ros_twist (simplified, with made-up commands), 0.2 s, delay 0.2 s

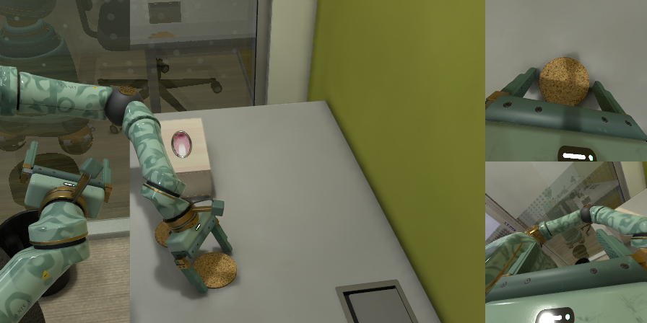R 418 29 320, -31 95 -7, 87 26 -41, 110. L 654 83 16, 49 -14 -86, -28 -96 -1, 109. Camera 797 -652 900, -9 77 -63, 99 13 1

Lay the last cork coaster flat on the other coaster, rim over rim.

right_twist: {linear: {x: 0.000, y: 0.000, z: 0.000}, angular: {x: 0.00, y: 0.00, z: 0.00}}
right_gripper: {position: 0.110}
left_twist: {linear: {x: 0.001, y: 0.004, z: 0.029}, angular: {x: -0.02, y: 0.01, z: 0.00}}
left_gripper: {position: 0.087}
